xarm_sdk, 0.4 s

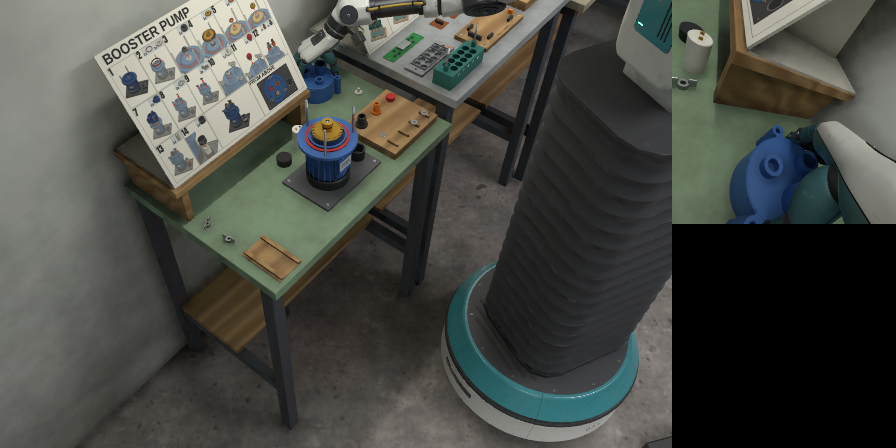R 454 -617 817, 0 0 -100, 99 -12 0, 94, tips 15 -6 124, 22 106 124, 3 100 125, -12 97 121, -28 98 106. Base. Camera 949 658 1898, -25 -58 -77, -92 40 0
arm.set_servo_cartesian([454.3, -617.0, 817.5, 179.8, -0.1, 83.0])
arm.set_gripper_position(835)
arm.move_thumb(14.9, -6.1, 123.7)
arm.move_index(22.2, 106.1, 124.1)
arm.move_middle(3.2, 100.3, 125.2)
arm.move_ring(-12.3, 97.4, 121.5)
arm.move_little(-27.9, 98.1, 105.6)
base.move(0.0, 0.0, 0.0)

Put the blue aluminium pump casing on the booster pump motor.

arm.set_servo_cartesian([445.0, -602.2, 880.7, 180.3, -0.1, 74.8])
arm.set_gripper_position(691)
arm.move_thumb(15.9, 29.0, 124.6)
arm.move_index(20.0, 81.7, 129.1)
arm.move_middle(4.4, 83.7, 125.0)
arm.move_ring(-12.3, 97.3, 121.5)
arm.move_little(-27.9, 98.4, 105.9)
base.move(0.1, 0.0, 0.0)
